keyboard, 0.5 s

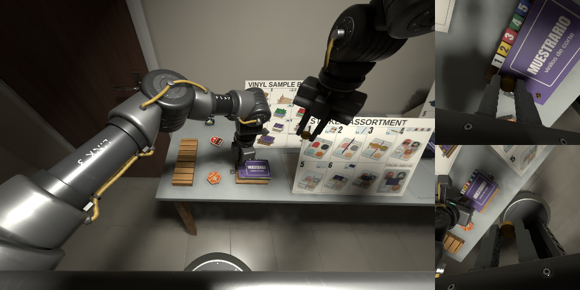R 220 290 282, 0 100 0, 77 0 -64, 21. L 98 564 389, 0 100 0, 22 0 -98, 21. Base. Head 0 50. Camera 617, 0 77 64, 100 0 0

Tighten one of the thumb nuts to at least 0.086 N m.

R> x21 L> e64 x21
